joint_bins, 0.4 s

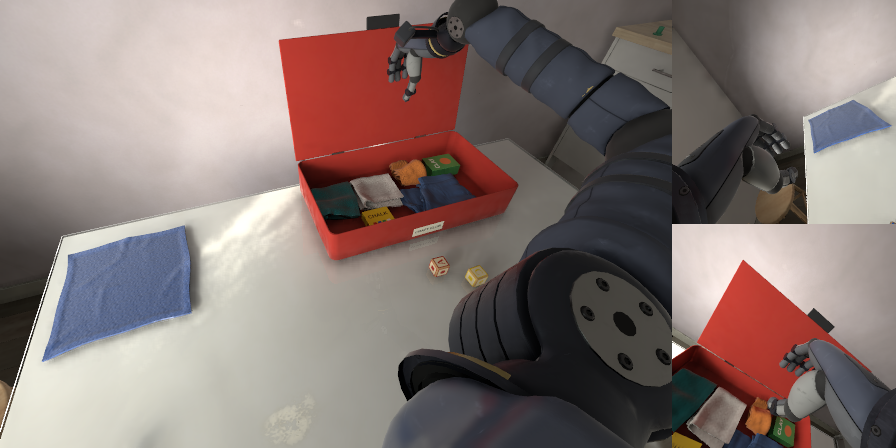R joints 107 94 -92 88 71 -56 21, 508 -657 350, 23 -10 -97, 88 -40 26, 50, tips 15 15 125, 21 79 125, 4 81 125, -13 80 122, -28 81 109. L joints 44 88 -65 137 11 -31 82, 471 252 224, 41 -26 -87, -87 18 -46, 30, tips 15 -25 124, 21 -69 125, 4 -70 125, -13 -69 122, -28 -72 109. Torso joints 673. Base. Head -45 46. Camera 107 -57 646, 49 -49 -72, -71 -71 0

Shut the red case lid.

127 110 134 99 117 146 131 134 128 127 128 128 128 128 128 127 128 128 128 128 128 128 128 128 128 128 128 128 128 128 80 128 128 128 128 128 128 128 128 128 128 128 128 128 128 128 128 128 128 128 128 128
